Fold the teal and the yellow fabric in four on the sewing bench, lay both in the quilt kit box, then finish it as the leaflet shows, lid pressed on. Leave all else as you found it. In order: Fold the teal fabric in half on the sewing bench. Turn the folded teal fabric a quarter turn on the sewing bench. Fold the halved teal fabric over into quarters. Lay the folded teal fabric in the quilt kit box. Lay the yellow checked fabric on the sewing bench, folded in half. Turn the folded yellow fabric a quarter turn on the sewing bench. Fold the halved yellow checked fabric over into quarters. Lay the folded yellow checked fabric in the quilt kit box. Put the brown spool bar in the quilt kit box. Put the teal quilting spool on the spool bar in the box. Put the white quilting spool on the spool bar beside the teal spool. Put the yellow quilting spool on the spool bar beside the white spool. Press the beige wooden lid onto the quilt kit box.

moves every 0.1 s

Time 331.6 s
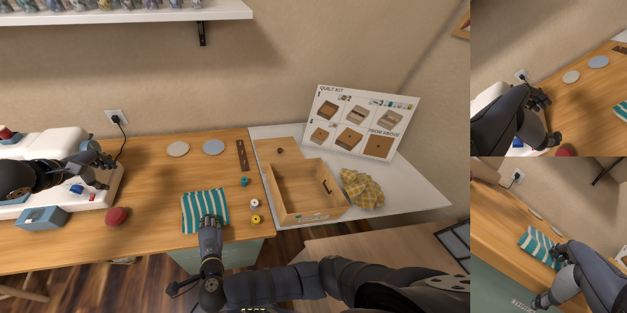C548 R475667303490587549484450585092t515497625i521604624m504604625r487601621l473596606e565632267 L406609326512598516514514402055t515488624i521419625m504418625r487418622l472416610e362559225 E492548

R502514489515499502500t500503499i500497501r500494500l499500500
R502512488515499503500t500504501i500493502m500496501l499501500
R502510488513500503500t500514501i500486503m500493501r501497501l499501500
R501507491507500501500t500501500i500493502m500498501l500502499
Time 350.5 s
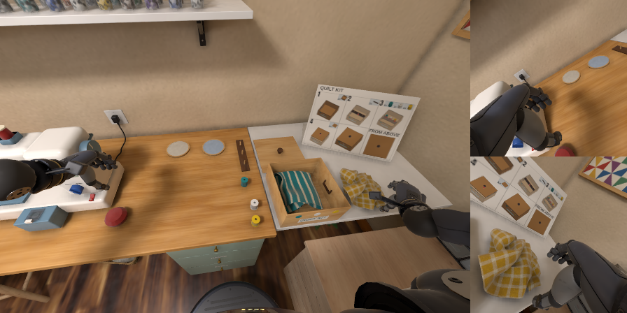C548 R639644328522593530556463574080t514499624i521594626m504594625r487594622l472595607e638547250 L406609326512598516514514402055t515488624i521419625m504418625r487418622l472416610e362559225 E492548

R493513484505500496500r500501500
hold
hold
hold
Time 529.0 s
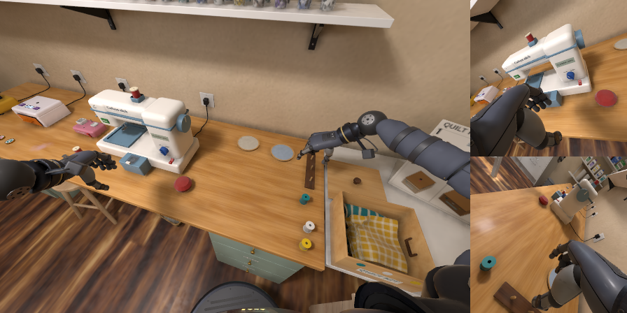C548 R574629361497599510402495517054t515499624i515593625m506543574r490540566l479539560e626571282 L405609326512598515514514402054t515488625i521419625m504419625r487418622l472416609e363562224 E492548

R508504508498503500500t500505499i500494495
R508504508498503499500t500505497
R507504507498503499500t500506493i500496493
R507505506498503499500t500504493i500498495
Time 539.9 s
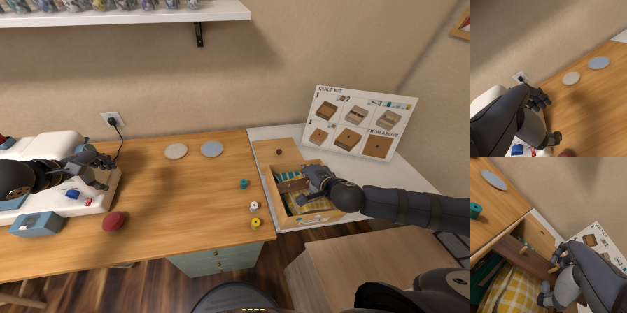C548 R567639339512596525483477596022t517521607i517571608m506545563r490543556l478542551e633570268 L405609326512598515514514402054t515488625i521419625m504419625r487418622l472416609e362562224 E492548

R500518501501500504500
R501516501500500508500
R502514501500500510500
R502513501500500511500
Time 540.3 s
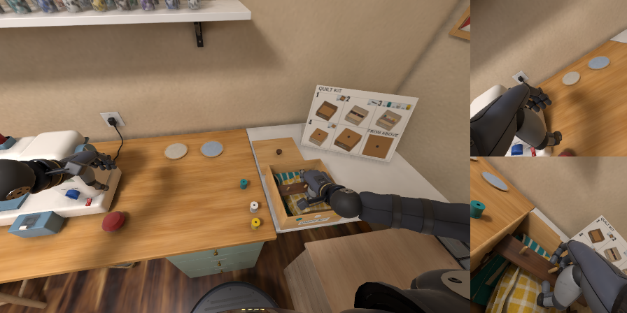C548 R567646340503597526486475596022t517521607i517571608m506545563r490543556l478542551e633571267 L405609326512598515514514402054t515488625i521419625m504419625r487418622l472416609e363562224 E492548

R501512501
R500510500500500503500
R500506497
R501503494499500500500
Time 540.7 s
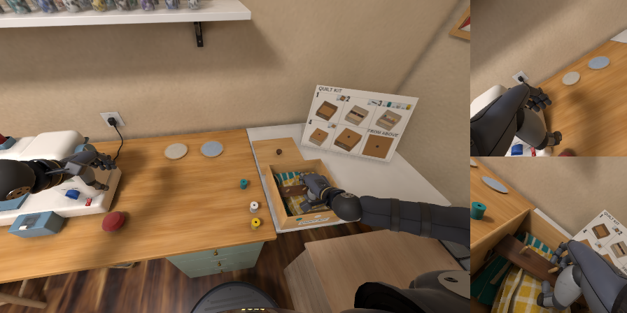C548 R566650339496597526487474596022t517521607i517571608m506545563r490543556l478542551e633572266 L405609326512598515514514402054t515488625i521419625m504419625r487418622l472416609e363562224 E492548

R501502496494500499500
R501503498488500498500
R500503501484500497500
R499504502483500497500e495499515
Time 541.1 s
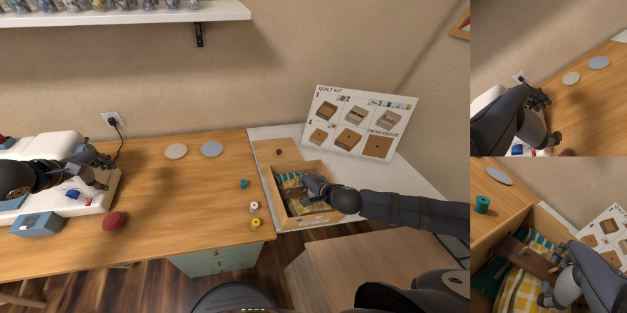C548 R567652338499599511487489598022t516521607i517571608m506545563r490543556l478542551e632572268 L405609326512598515514514402054t515488625i521419625m504419625r487418622l472416609e363562224 E492548

R499507501488500499500
R500509501
R500507500498500500500
hold
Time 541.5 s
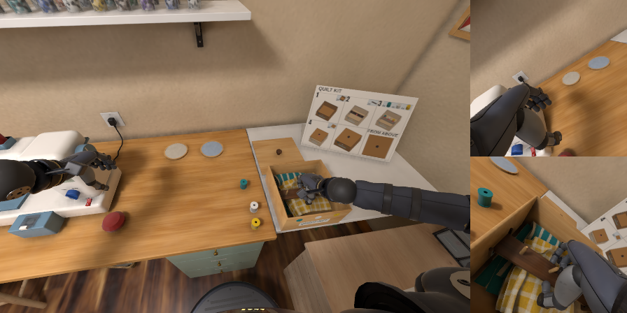C548 R567654338500600500487500599022t516521607i517571607m506545563r490543555l478542551e631572272 L405609326512598515514514402054t515488625i521419625m504419625r487418622l472416609e363562225 E492548

hold
hold
R500500501
hold
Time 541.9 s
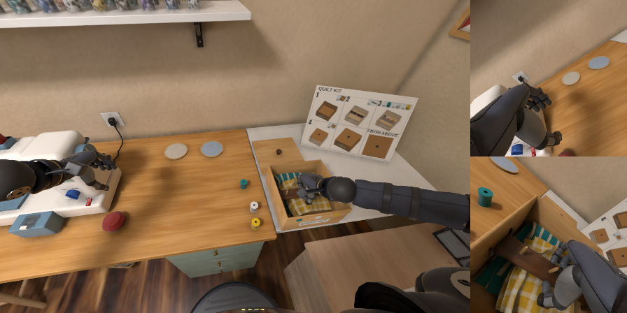C548 R567654338500600500487500599022t516521607i517571607m506545563r490543556l478542551e631572272 L405609326512598515514514402054t515488625i521419625m504419625r487418622l472416609e363562225 E492548

hold
hold
R500500500
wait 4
Rt500505499i500495499
Rt499500500i500499500
Rt500498500i500501500
Rt499497500i500503500
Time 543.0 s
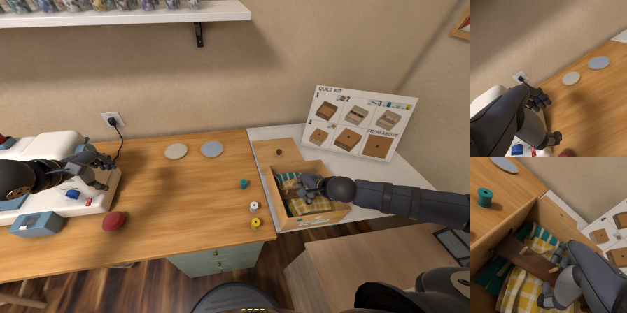C548 R567654338500600500487500599024t516520607i517573608m506545563r490543556l478542551e631572272 L405609326512598515514514402054t515488625i521419625m504419625r487418622l472416609e363562224 E492548

Rt499496500i500504500
Rt499496501i499505500m500499503r500499502l500499501
Rt500498500m500499506r500498506l501498505
Rr500499504l500499504
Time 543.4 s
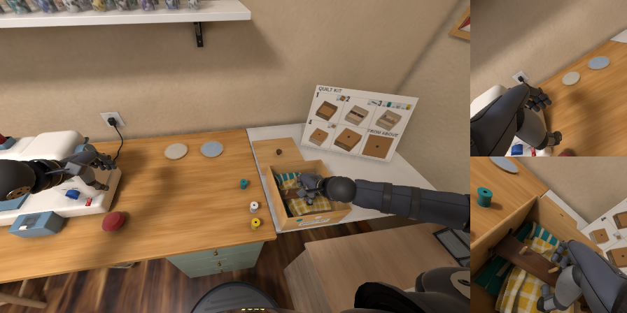C548 R567654338500600500487500599030t515516607i516578607m506544567r490541559l478540554e631572272 L405609326512598515514514402054t515488625i521419625m504419625r487418622l472416609e362562224 E492548

R500494500m500500506r500497504l501498504
R500483499m500500505r500499505l500499504
R499471497m500499505l501499504
R496462494r500501503
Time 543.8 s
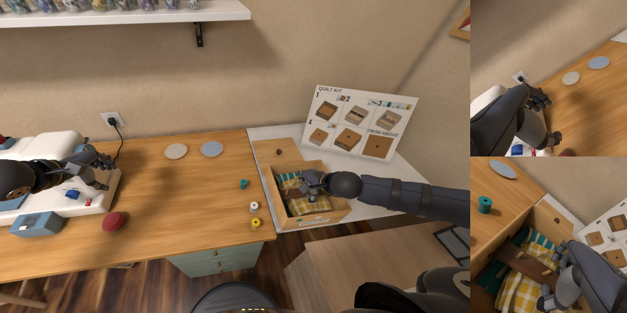C548 R566646337500600500487500599030t516516607i516578607m506544573r490540565l479539558e632569271 L405609326512598515514514402054t515488625i521419625m504419625r487418622l472416609e362562224 E492548

R493457491t500499501i500501501r500500502
R489455487
R488459485
R490467487l500500501
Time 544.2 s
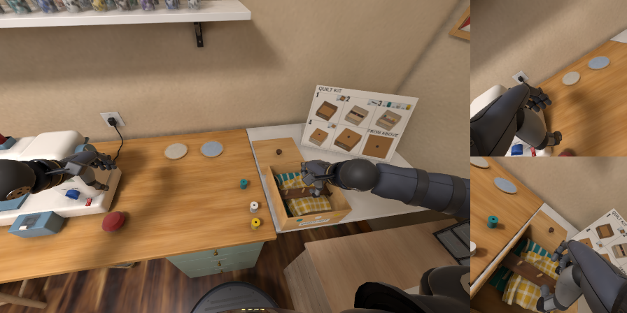C548 R563630333500600500487500599031t516515608i516579608m506543574r490540566l479539559e634563268 L405609326512598515514514402054t515488625i521419625m504419625r487418622l472416609e363562224 E492548

R493479492
R497491497
hold
R500500500500500500500
hold
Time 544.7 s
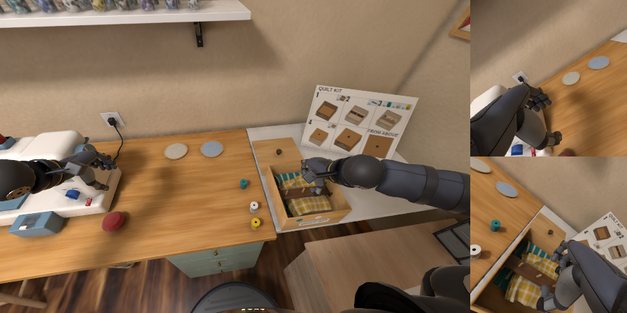C548 R561624331500600500487500599031t516515608i516579608m506543574r490540566l479539560e634562267 L405609326512598515514514402054t515488625i521419625m504419625r487418622l472416609e362562224 E492548

Rt500499501i500502502m500500501
Rt501495508i500507510m499501512
Rt503487514i502517515m499510532
Rt499479514i504523512m499538546
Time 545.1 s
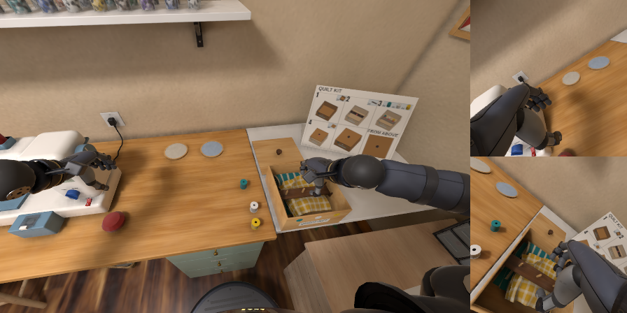C548 R561624331500600500487500599050t517506620i517593622m505547598r490540566l479539560e634562267 L405609326512598515514514402054t515488625i521419625m504419625r487418622l472416609e362562224 E492548

Rt498480507i507517505m501559536
Rt499488501i504505501m501544518
Rt500494499i504501500m501525502
Rt500497499m501511499
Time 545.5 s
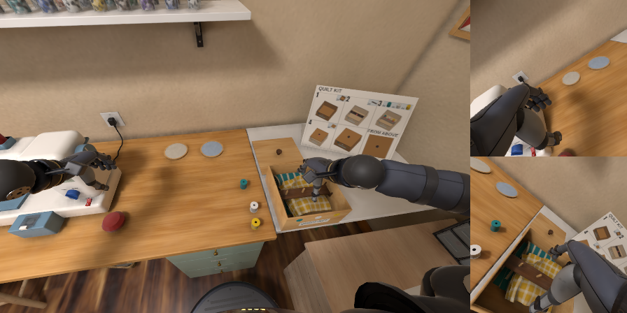C548 R561624331500600500487500599096t516489623i523603625m506600625r490540566l479539560e634562267 L405609326512598515514514402054t515488625i521419625m504419625r487418622l472416609e363562224 E492548

Rm500508500
R497500501t499502500i500499500m500502500
R487501505500500498500
R477503510501500497500t500504501i500496501m500495500
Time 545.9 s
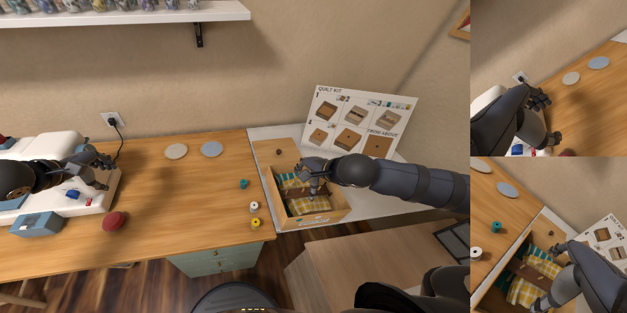C548 R557624332502600500487500599096t515490623i523603625m506604625r490540566l479539560e633564270 L405609326512598515514514402054t515488625i521419625m504419625r487418622l472416609e362562225 E492548

R472504512501500496500
R471505512500500496500t500505501i500495500m500495500e478521536
R471504512500499496500t500508502i500497501m500499501l500501499
R471503512501499496500t500502500i501500500m500499500
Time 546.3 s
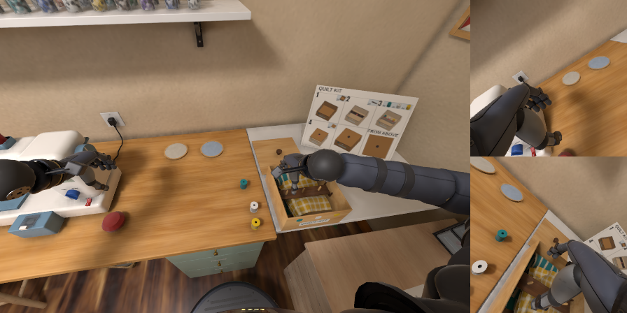C548 R545626337507600501486500599088t515497625i523599626m506600626r490540566l479539559e624574285 L405609326512598515514514402054t515488625i521419625m504419625r487418622l472416609e363562224 E492548

R471504511501499496500t500504501i500498500m500498500
R471504512501500496500t500512501i500493501m500492500r500501498l500500498
R471504512501500496500t500503500i500497500m500496500r500501500l500500501
R471504511500500496500t500500499i500498499m500495500
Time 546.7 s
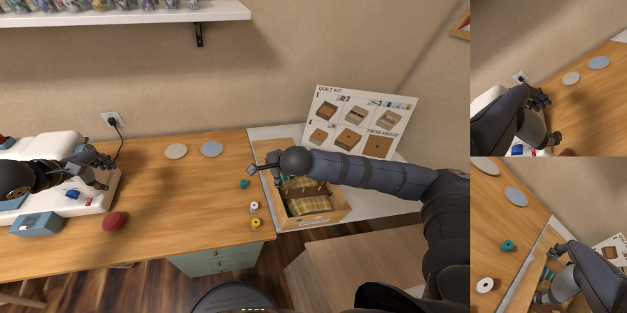C548 R535628342513599502486500599075t515504626i524594626m506595626r490541565l478539558e611581297 L405609326512598515514514402054t515488625i521419625m504419625r487418622l472416609e362562224 E492548

R472505511500499496500t500498499i500499499m500496500r500500501
R473506511501499496500t500501499i500497499m500495499
R474509511501499496500t500503500i500495500m500495500
R476511510501500497500t500504500i500495500m500495500e472506515
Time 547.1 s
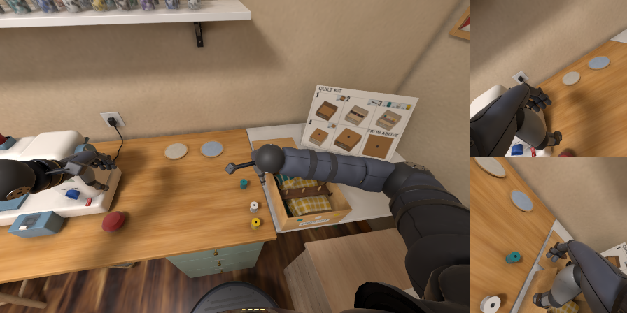C548 R522631347519598502485501599071t515503624i524590625m506589625r490541566l478539560e598586306 L405609326512598515514514402054t515488625i521419625m504419625r487418622l472416609e363562224 E492548

R477514509501500498500t500505500i500494500m500495500
R479518508i500495500m500495500
R481522507t500504500i500495500m500495500
R484524507t500504500i500494500m500495500
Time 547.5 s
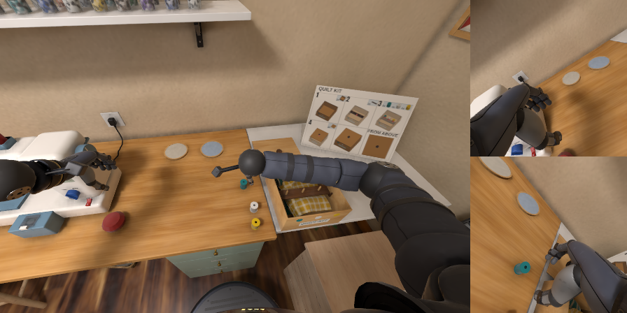C548 R513639350521598503485500599060t515508624i524584625m506582625r490541566l478539560e588590309 L405609326512598515514514402054t515488625i521419625m504419625r487418622l472416609e363562224 E492548

R486524506t500504500i500495500
R489520505t500504500
R495511502t500501500i500499500
R499503500t500508499i500496499m500495499r500500499l501500499
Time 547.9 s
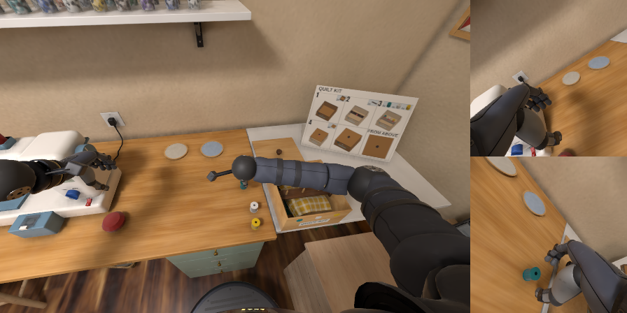C548 R510646352520598503485500599053t515512624i524580625m506580625r490541566l478539560e583594309 L405609326512598515514514402054t515488625i521419625m504419625r487418622l472416609e363562224 E492548

Rt499500500i500499500m501500500r500499500l501500500
Rt500501500m500501500
R500502500
R500510501i500501500
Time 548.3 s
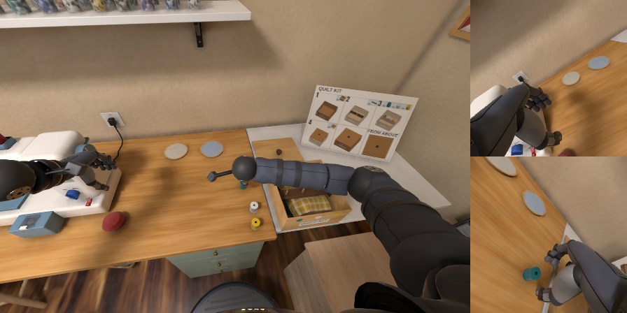C548 R510647352520598503485500599050t515514624i524579625m506580625r490540566l479539560e583594309 L405609326512598515514514402054t515488625i521419625m504419625r487418622l472416609e363562224 E492548

R500518501e498504499
R500522501
R500521501
R500520500
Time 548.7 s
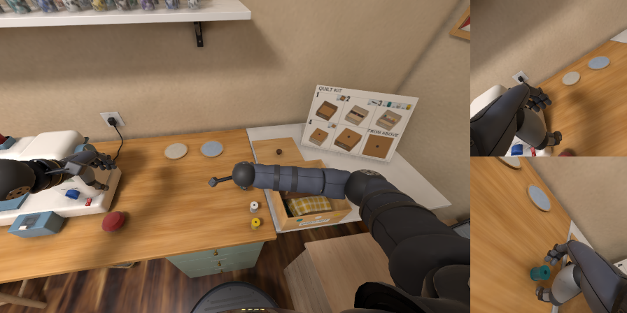C548 R510656352520598503485500599050t515514624i524579625m506580625r490540566l479539560e582596308 L405609326512598515514514402054t515488625i521419625m504419625r487418622l472416609e363562224 E492548

R500516499
R500509499
hold
hold
Rt500506500i500494500m500495500
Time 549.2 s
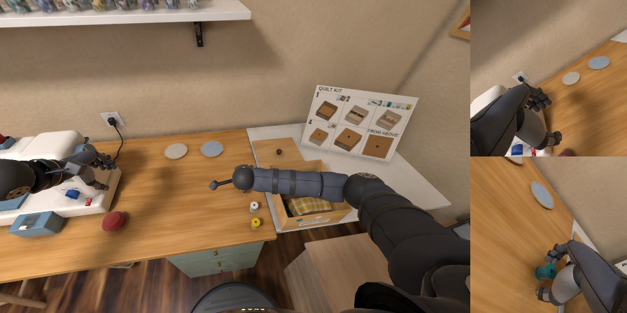C548 R510659352520598503485500599050t515514624i524579625m506580625r490540566l479539560e582598307 L405609326512598515514514402054t515488625i521419625m504419625r487418622l472416609e363562224 E492548

Rt500512500i500488500m500488500
Rt500512500i500488500
Rt500511500i500490500m500489500
Rt500502500i500499500m500499500
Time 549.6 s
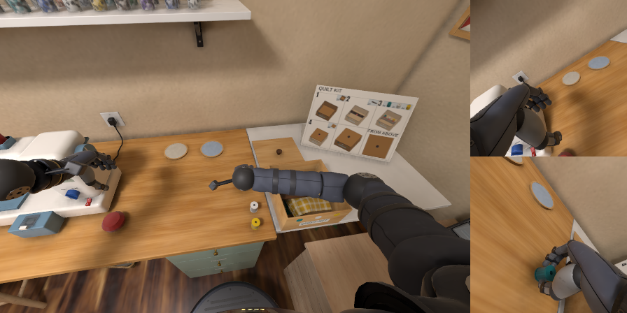C548 R510659352520598503485500599025t515527625i524566625m506567625r490540566l479539560e582598307 L405609326512598515514514402054t515488625i521419625m504419625r487418622l472416609e363562224 E492548

Rt501508498i499496499m500496499r500501498l500500498
Rt501515495i499494498m500494497r500500497
Rt501516495i499492498m500492497r500500497l500500497
Rt501516496i499490498m500491497r500500497
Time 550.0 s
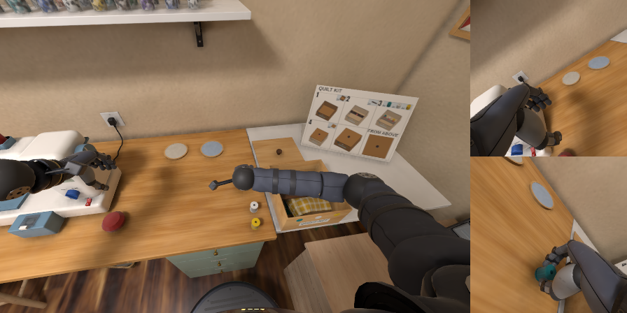C548 R510659352520598503485500599022t516529624i524566625m506567625r490540564l479540558e582598307 L405609326512598515514514402054t515488625i521419625m504419625r487418622l472416609e363562224 E492548

Rt501515496r500500497l501500498
Rr500500497l501501498
Rt501516495r500500497l500501498
hold
R500496500i499492497r500501497l500500498
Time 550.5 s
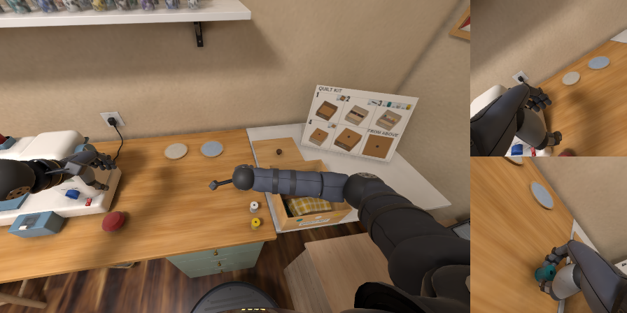C548 R510659352520598503485500599022t515529624i524565625m506566625r491540559l479540554e582598307 L405609326512598515514514402054t515488625i521419625m504419625r487418622l472416609e363562224 E492548

R500485500
R500471500l500501498
R500458500e504482509
R501451500r499501499l500501498e504478511
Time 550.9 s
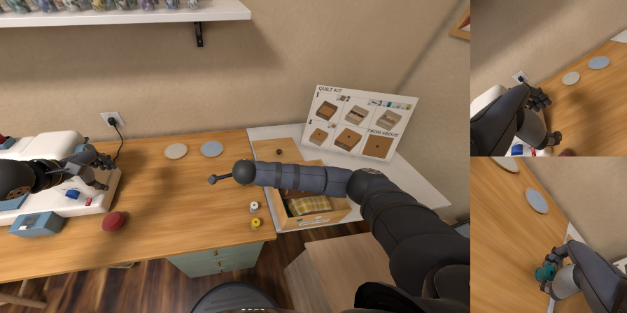C548 R510648352520598503485500599022t515529624i524565625m506566625r491541557l478541552e583594309 L405609326512598515514514402054t515488625i521419625m504419625r487418622l472416609e363562224 E492548

R504449499e506478510
R510455495e511481505
R524469488r500502499
R539483482
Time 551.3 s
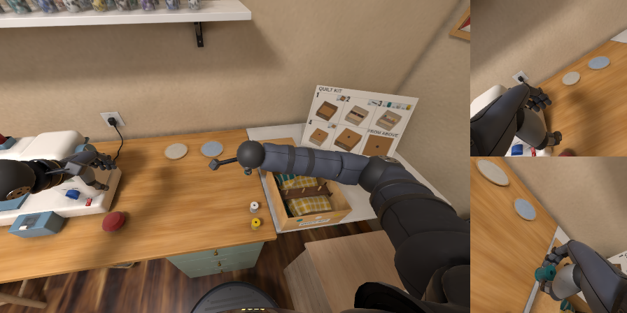C548 R513631351520598504485499599022t515529624i524565625m506566625r490542556l478542551e589586311 L405609326512598515514514402054t515488625i521419625m504419625r487418622l472416609e363562224 E492548

R546494479
R547498478
R546500479499501500500
R545501479e542484469
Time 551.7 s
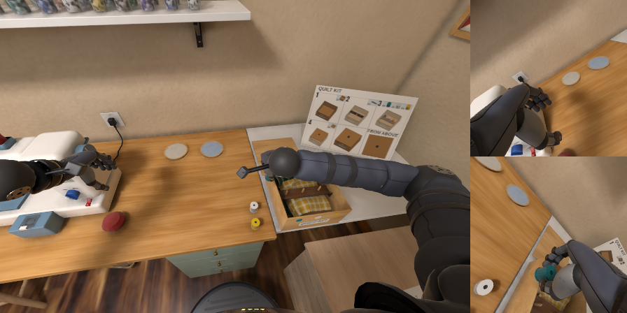C548 R534628341520598503485500599022t515529624i524565625m506566625r490543556l478542551e608583299 L405609326512598515514514402054t515488625i521419625m504419625r487418622l472416609e362562224 E492548

R542505480
R536510483
R522516490
R510518496
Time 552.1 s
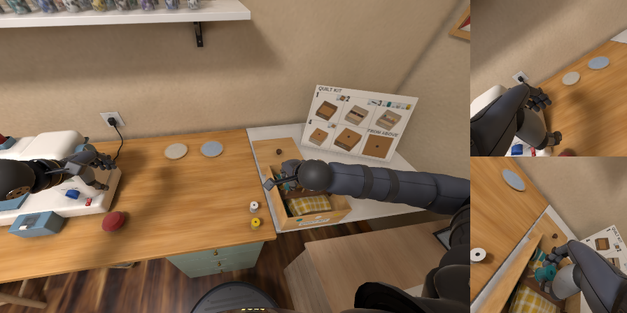C548 R548631335520598503486500599022t515529624i524565625m506566625r490543556l478542551e621577288 L405609326512598515514514402054t515488625i521419625m504419625r487418622l472416609e362562224 E492548

R502512499
R500505500
hold
hold
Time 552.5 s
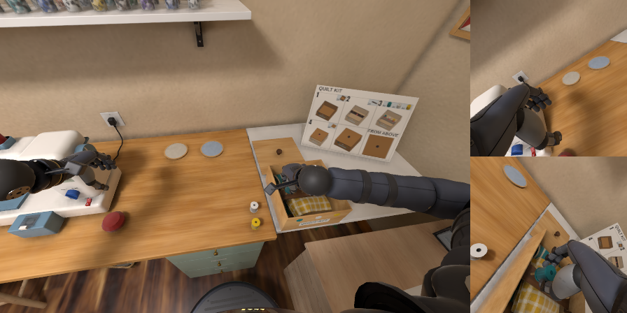C548 R549635334520598503485500599022t515529624i524565625m506566625r490543556l478542551e621578286 L405609326512598515514514402054t515488625i521419625m504419625r487418622l472416609e363562224 E492548

R499509501
R498518502
R499523501
R500522500
